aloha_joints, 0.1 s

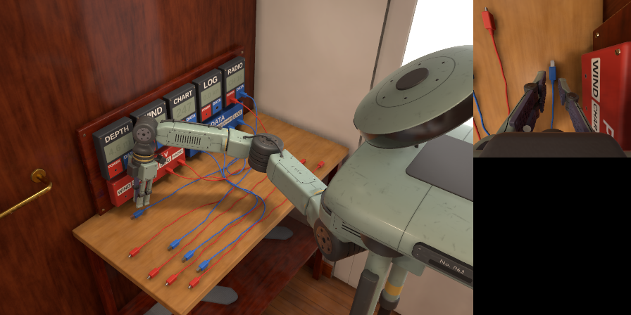R joints 28 90 -79 67 96 -90 -45, 865 112 864, 2 24 -97, 100 -10 0, 21. Torso joints 621. Base. Camera -35 736 1832, 50 -62 -61, -78 -63 0
[0.496, 1.569, -1.386, 1.175, 1.672, -1.567, -0.787, 0.17, 0.621, 0.000, 0.000, 0.000]

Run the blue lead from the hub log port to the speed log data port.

[0.496, 1.569, -1.386, 1.174, 1.672, -1.568, -0.787, 0.17, 0.621, 0.000, 0.000, 0.000]
